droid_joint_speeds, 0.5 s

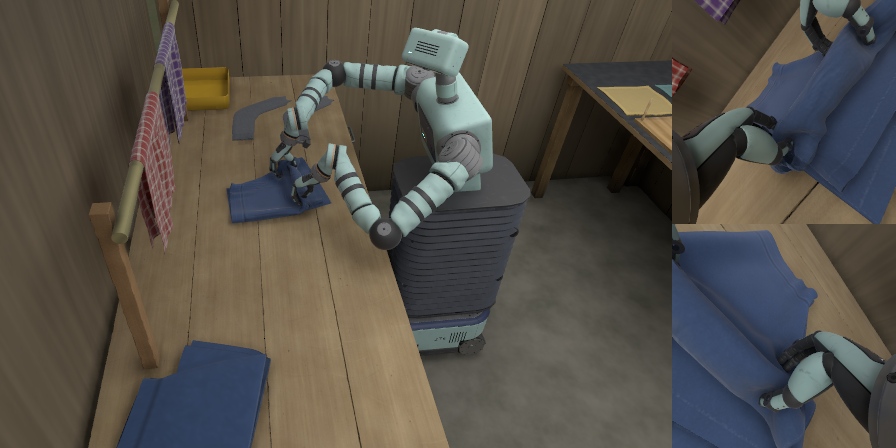R joints 97 45 -80 88 95 -82 84, 595 -70 827, -26 -4 -97, 95 14 -26, 44, tips 12 6 105, 17 64 106, 3 61 105. L joints 61 40 -40 115 72 -115 94, 544 100 834, -1 0 -100, -99 12 1, 0, tips 19 -47 98, 18 -60 105, 1 -50 106. Torso joints 149. Base. Camera 651 1430 1893, -12 -75 -66, -99 13 4

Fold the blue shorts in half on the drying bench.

[0.00, -0.04, 0.01, -0.08, 0.00, 0.01, -0.05, 0.66, 0.000, 0.007, 0.000, 0.000, -0.019, 0.000, 0.000, -0.017, 0.000, 0.00, 0.00, 0.00, 0.00, 0.00, 0.00, 0.00, 1.00, 0.000, 0.000, 0.000, 0.000, 0.000, 0.000, 0.000, 0.000, 0.000, 0.000, 0.000, 0.000, 0.000]
